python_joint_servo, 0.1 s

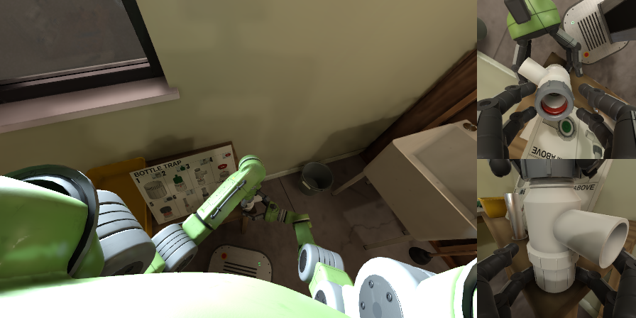R joints 7 -9 27 24 -123 98 102, 367 16 829, 19 97 -14, 98 -19 1, 98, tips 19 -56 146, 18 58 146, -18 29 144, -18 -35 147. L joints -32 -37 72 64 42 -123 45, 363 24 938, 0 1 -100, -87 50 0, 54, tips 19 35 146, 18 -34 146, -18 -35 147, -18 36 146. Torso joints 842. Base. Camera 99 13 1674, 52 10 -85, 19 -98 0
right.servo_j([0.126, -0.154, 0.475, 0.418, -2.139, 1.711, 1.788])
right.gripper.move(0.098)
right.move_thumb(0.019, -0.056, 0.146)
right.move_index(0.018, 0.058, 0.146)
right.move_middle(-0.018, 0.029, 0.144)
right.move_ring(-0.018, -0.035, 0.147)
left.servo_j([-0.556, -0.646, 1.259, 1.115, 0.740, -2.152, 0.780])
left.gripper.move(0.054)
left.move_thumb(0.019, 0.035, 0.146)
left.move_index(0.018, -0.034, 0.146)
left.move_middle(-0.018, -0.035, 0.147)
left.move_ring(-0.018, 0.036, 0.146)
torso.move(0.842)
base.move(0.000, 0.000, 0.000)

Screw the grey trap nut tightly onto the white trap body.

right.servo_j([0.126, -0.150, 0.472, 0.415, -2.139, 1.711, 1.788])
right.move_thumb(0.019, -0.057, 0.146)
right.move_middle(-0.018, -0.017, 0.121)
right.move_ring(-0.018, 0.016, 0.123)
left.servo_j([-0.553, -0.666, 1.303, 1.074, 0.724, -2.118, 1.257])
left.move_thumb(0.019, 0.036, 0.146)
